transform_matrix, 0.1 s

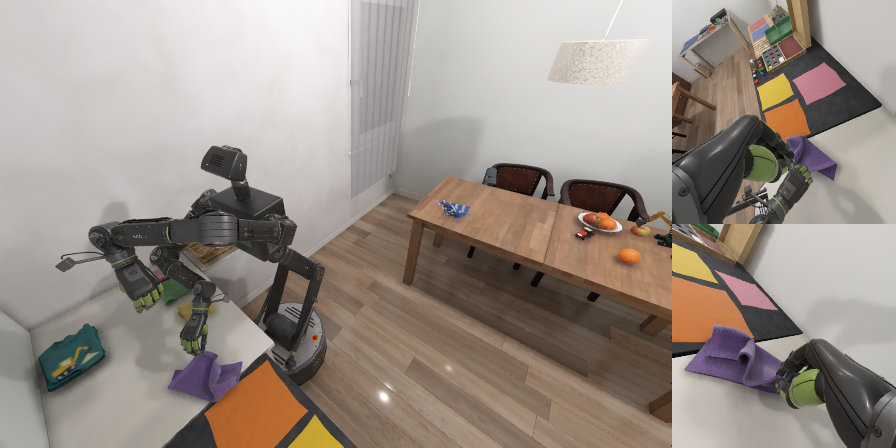R 440 103 846, 23 17 -96, 86 42 29, 0, tips 17 45 121, 21 60 125, 4 58 124, -12 55 122, -28 57 110. L 505 95 1174, 14 -18 -97, -2 -98 18, 0, tips 15 -41 124, 21 -51 126, 4 -50 125, -13 -51 122, -28 -53 109. Base. Camera 559 836 1774, -67 -47 -58, -55 83 -4
right matrix: -0.452 0.861 0.233 0.440 0.890 0.421 0.172 0.103 0.050 0.286 -0.957 0.846; gripper: 0.000; thumb: 0.017 0.045 0.121; index: 0.021 0.060 0.125; middle: 0.004 0.058 0.124; ring: -0.012 0.055 0.122; little: -0.028 0.057 0.110
left matrix: 0.989 -0.017 0.145 0.505 0.009 -0.984 -0.180 0.095 0.145 0.179 -0.973 1.174; gripper: 0.000; thumb: 0.015 -0.041 0.124; index: 0.021 -0.051 0.126; middle: 0.004 -0.050 0.125; ring: -0.013 -0.051 0.122; little: -0.028 -0.053 0.109
base: 0.000 0.000 0.000

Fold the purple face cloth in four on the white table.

right matrix: -0.442 0.867 0.232 0.438 0.895 0.407 0.183 0.098 0.065 0.289 -0.955 0.854; thumb: 0.018 0.056 0.116; index: 0.020 0.049 0.121; middle: 0.004 0.054 0.123; ring: -0.012 0.056 0.122
left matrix: 0.989 -0.017 0.144 0.505 0.009 -0.984 -0.178 0.095 0.145 0.178 -0.973 1.174; thumb: 0.015 -0.044 0.124; index: 0.020 -0.048 0.125; middle: 0.004 -0.049 0.124
